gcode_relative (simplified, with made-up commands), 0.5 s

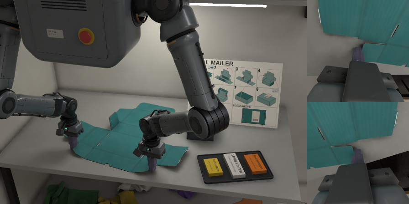R 155 -141 18, 0 0 -100, -12 -99 0, 0. L 199 236 18, 0 0 -100, -12 -99 0, 0. Base. Camera -949 -537 994, 82 28 -50, 31 -95 -3

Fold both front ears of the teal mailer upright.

T1 G91 G1 X3.6 Y30.4 Z37.4 A0.5 B0.1 C0.0 S0.4
T2 G91 G1 X-3.2 Y-30.9 Z38.1 A-0.5 B0.0 C0.0 S0.0
